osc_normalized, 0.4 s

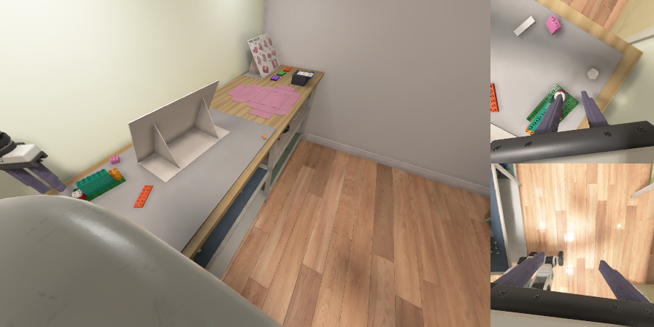R 330 -361 307, 0 0 -100, -16 -99 0, 128. L 115 767 96, 0 1 -100, -60 80 0, 43. Base. Head 30 46. Camera 140 40 564, 60 35 -72, 50 -87 0

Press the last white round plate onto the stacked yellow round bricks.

[0.000, 0.000, 0.000, 0.000, 0.000, 0.000, -1.00, -0.227, 0.101, -0.085, -0.001, -0.003, 0.699, 0.32, 0.000, 0.000, 0.000, 0.000, 0.000]
